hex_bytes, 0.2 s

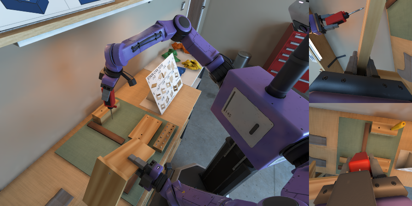R -166 495 543, -28 96 4, 17 0 99, 46. L -39 614 295, -84 -5 54, -30 87 -39, 20. Base. Camera 874, 6 70 71, 100 -9 0

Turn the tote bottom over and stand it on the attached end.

93C9949117BB81C8BF9D98657988568037F3633FC6800800800
